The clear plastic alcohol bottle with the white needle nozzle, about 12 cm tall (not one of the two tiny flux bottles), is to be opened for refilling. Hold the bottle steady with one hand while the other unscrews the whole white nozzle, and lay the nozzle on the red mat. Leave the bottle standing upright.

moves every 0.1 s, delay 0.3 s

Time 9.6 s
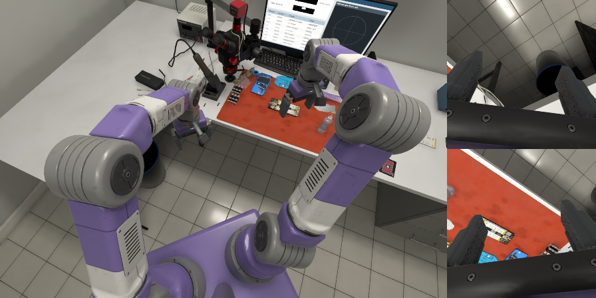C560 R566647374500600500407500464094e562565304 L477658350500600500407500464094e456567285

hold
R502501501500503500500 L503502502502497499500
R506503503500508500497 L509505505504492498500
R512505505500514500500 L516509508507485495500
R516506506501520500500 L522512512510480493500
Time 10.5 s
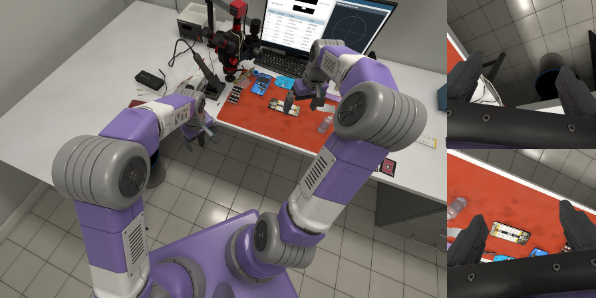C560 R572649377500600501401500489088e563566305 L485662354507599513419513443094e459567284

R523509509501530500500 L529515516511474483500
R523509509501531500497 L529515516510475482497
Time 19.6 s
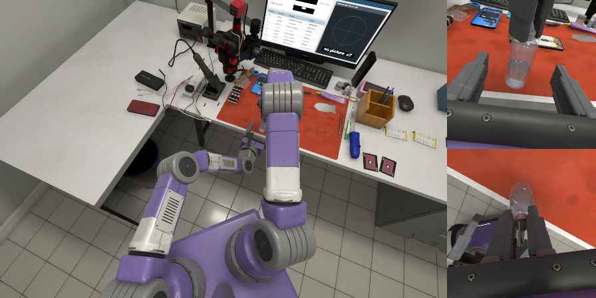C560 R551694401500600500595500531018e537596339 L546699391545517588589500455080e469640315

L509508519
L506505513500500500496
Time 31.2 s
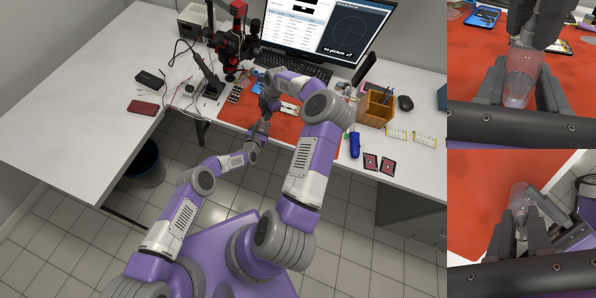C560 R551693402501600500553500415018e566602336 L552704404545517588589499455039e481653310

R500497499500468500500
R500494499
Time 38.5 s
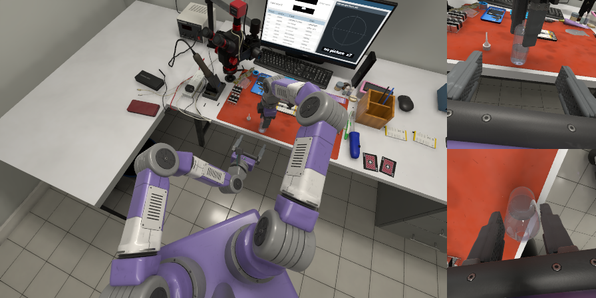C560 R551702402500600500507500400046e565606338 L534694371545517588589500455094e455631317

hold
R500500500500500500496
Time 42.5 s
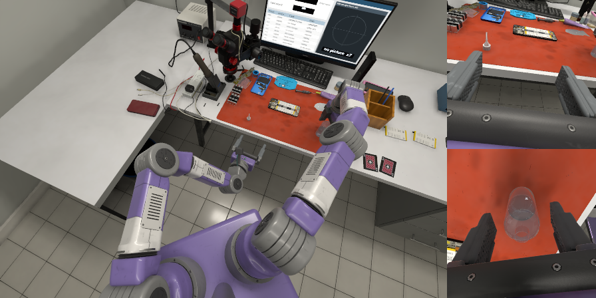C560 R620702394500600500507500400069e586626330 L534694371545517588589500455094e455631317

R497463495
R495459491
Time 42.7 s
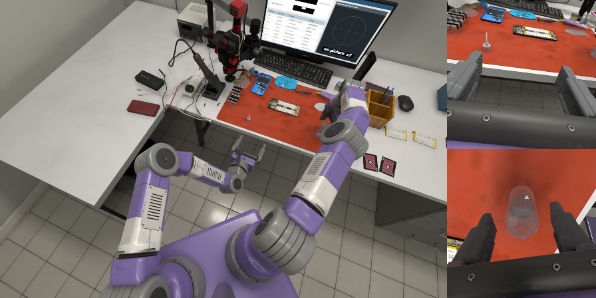C560 R620700394500600500507500400069e586625330 L534694371545517588589500455094e455631317

R492460486e506459480
R489463483
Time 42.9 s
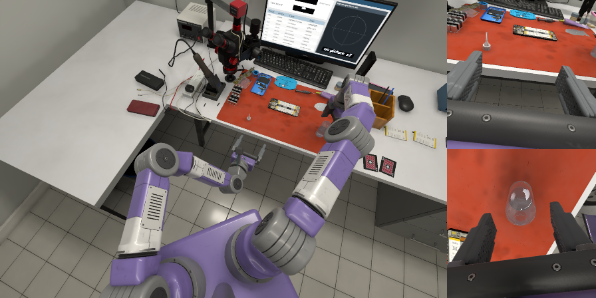C560 R620693394500600500507500400069e587620329 L534694371545517588589500455094e455631317

R488468483
R490476486
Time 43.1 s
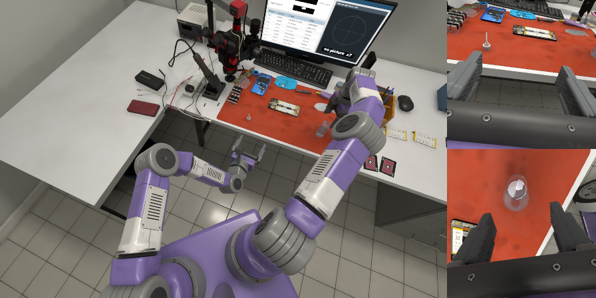C560 R618684391500600500507500400069e587612326 L534694371545517588589500455094e455631317

R493484490
R497492495
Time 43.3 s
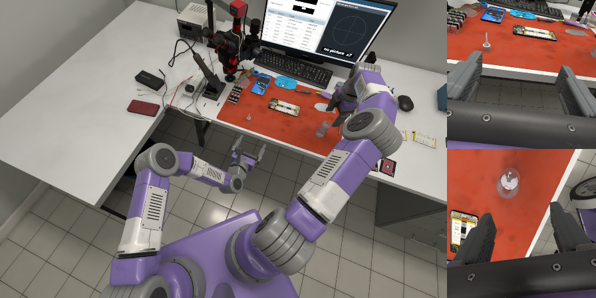C560 R616676388500600500507500400069e588603321 L534694371545517588589500454094e455631317

hold
R500500500
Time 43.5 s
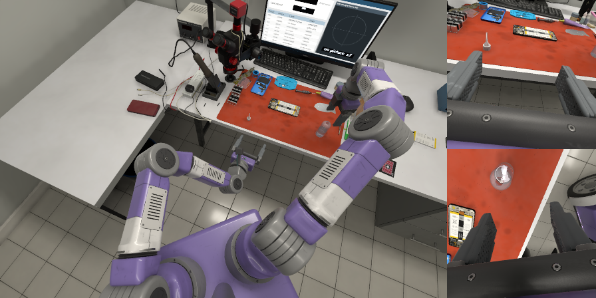C560 R614671385500600500507500400069e588596317 L535694371545517588589500455094e456631317

hold
hold
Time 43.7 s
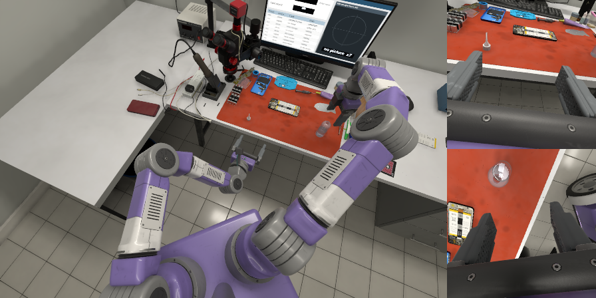C560 R613670384500600500507500400069e588594316 L534694371545517588589500455094e455631317

hold
hold
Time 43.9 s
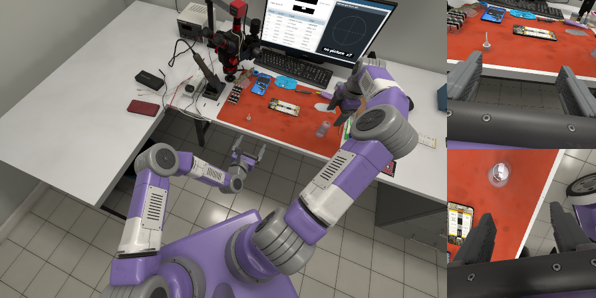C560 R613670384500600500507500400069e588594316 L534694371545517588589500455094e455631317

hold
hold
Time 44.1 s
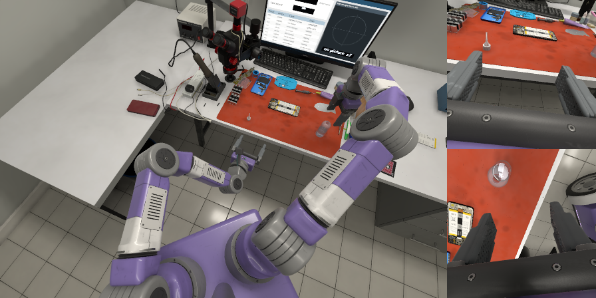C560 R613670384500600500507500400069e588594316 L534694371545517588589500455094e455631317

hold
hold
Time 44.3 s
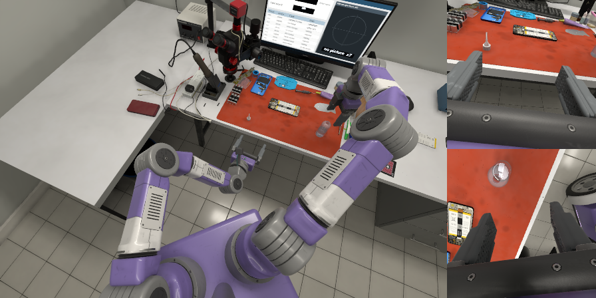C560 R613670384500600500507500400069e588594316 L534694371545517588589500455094e455631317

done
